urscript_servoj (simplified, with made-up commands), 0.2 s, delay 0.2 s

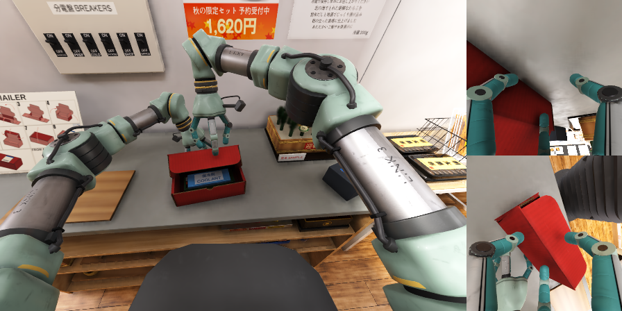R joints 109 -7 -100 50 -104 131 58, 500 61 188, -27 -6 -96, -66 74 14, 74, tips 0 -45 147, 39 23 146, -39 23 147. L joints 84 26 -81 64 -106 100 17, 600 107 41, -10 -40 -91, 97 15 -18, 93, tips 0 55 147, 47 -28 146, -47 -27 147. Torso joints 255. Base. Head 0 42. Camera 111 2 497, 74 0 -67, 0 -100 0
right: servoj([1.9076, -0.1267, -1.7525, 0.8754, -1.8136, 2.2896, 1.0052])
right: rq_move(121)
right: set_thumb([0.000, -0.045, 0.147])
right: set_index([0.039, 0.023, 0.146])
right: set_middle([-0.039, 0.023, 0.147])
left: servoj([1.4667, 0.4459, -1.4220, 1.1164, -1.8488, 1.7456, 0.2928])
left: rq_move(88)
left: set_thumb([0.000, 0.055, 0.147])
left: set_index([0.047, -0.028, 0.146])
left: set_middle([-0.047, -0.027, 0.147])
set_torso([0.255])
set_base([0.000, 0.000, 0.0000])
set_head([-0.0015, 0.7315])

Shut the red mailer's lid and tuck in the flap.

right: servoj([1.8654, -0.1053, -1.7290, 0.9306, -1.8225, 2.2302, 1.0736])
right: set_index([0.039, 0.023, 0.147])
left: servoj([1.4666, 0.4463, -1.4218, 1.1172, -1.8487, 1.7455, 0.2932])
left: rq_move(87)
left: set_index([0.047, -0.028, 0.147])
set_base([0.000, 0.000, -0.0003])
